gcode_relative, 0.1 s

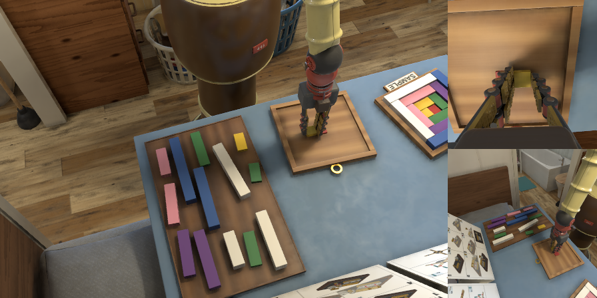R 518 -83 39, 0 0 -100, -45 -89 0, 28. Camera 966 -683 1046, -46 30 -84, 62 78 -6

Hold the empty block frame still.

G91 G1 X0.6 Y-0.5 Z-0.4 A0.0 B0.0 C0.0 S20.1
